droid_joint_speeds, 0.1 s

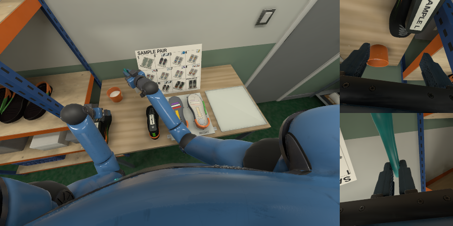R joints -29 23 98 7 -42 -8, 671 133 223, 81 55 -19, -56 83 -3, 15. L joints 13 5 139 0 -112 -14, 472 309 144, 51 12 -85, -3 99 13, 94. Torso joints 643. Base. Head -10 60. Camera 96 -12 702, 49 -9 -87, -18 -98 0

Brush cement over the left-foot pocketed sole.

[0.46, -0.13, 0.37, 0.57, -0.79, -0.51, 1.00, -0.01, 0.00, 0.00, -0.01, 0.00, 0.00, 0.00, 0.000, 0.000, 0.000, 0.00, 0.00, 0.00]
